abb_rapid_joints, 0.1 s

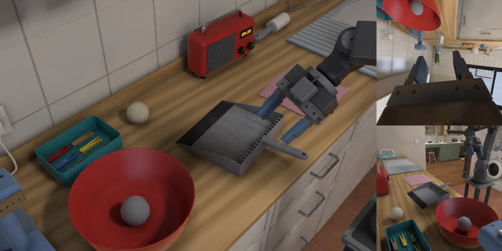R joints -19 -24 122 47 55 -88, 261 171 307, 26 73 -63, -96 14 -24, 55. Camera 1 660 792, 52 -52 -68, -71 -70 -1
MoveAbsJ [-19.0,-23.6,121.6,47.1,55.3,-87.9], vmax, fine, tool0;
g_MoveTo 55.0;

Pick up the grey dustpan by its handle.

MoveAbsJ [-13.8,-24.2,124.2,54.2,52.8,-75.8], vmax, fine, tool0;
